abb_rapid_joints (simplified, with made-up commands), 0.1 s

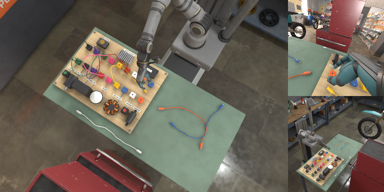R joints 92 52 87 110 -36 31 20, 513 -76 135, 8 51 -86, 99 -15 0, 16, tips 12 19 105, 13 60 105, 5 36 63. Torso joints 531. Base. Camera 787 75 1159, -20 -12 -97, -53 85 0
MoveAbsJ [91.5,52.3,87.2,109.8,-35.6,31.2,19.6], v10, fine, tool0;
g_MoveTo 16.4;
Set_thumb [12.5,19.2,104.5];
Set_index [13.0,60.0,105.2];
Set_middle [5.1,36.4,62.5];
Set_torso [530.7];
Set_base [0.0,0.0,0.0];

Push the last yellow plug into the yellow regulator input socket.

MoveAbsJ [92.6,65.6,85.6,107.7,-33.2,31.6,13.3], v600, fine, tool0;
Set_thumb [12.6,19.5,104.6];
Set_index [13.0,59.9,105.2];
Set_middle [5.5,36.0,62.0];
Set_base [0.0,-0.1,0.0];
